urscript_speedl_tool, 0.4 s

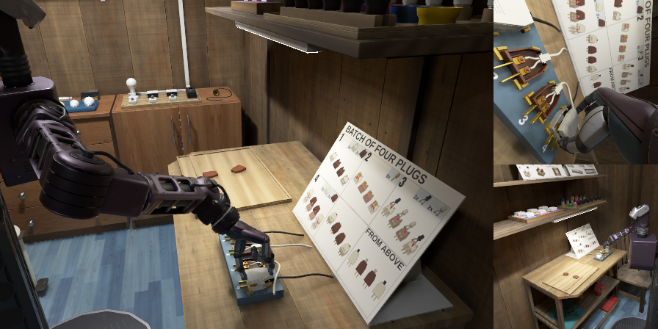R 13 533 604, 13 86 -50, 97 0 25, 29, tips 12 10 104, 12 67 106, 6 37 56, -8 34 50, -18 33 46. Base. Camera 587, -1 42 91, 100 2 0

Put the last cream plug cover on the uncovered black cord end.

speedl(in_tool([0.003, 0.003, 0.000, 0.00, 0.00, 0.00]), a=5)
rq_move(210)
set_thumb([0.000, 0.000, 0.000])
set_index([0.000, 0.000, 0.000])
set_middle([0.000, 0.000, 0.000])
set_ring([0.000, 0.000, 0.000])
set_little([0.000, 0.000, 0.000])
set_base([0.000, 0.000, 0.000])
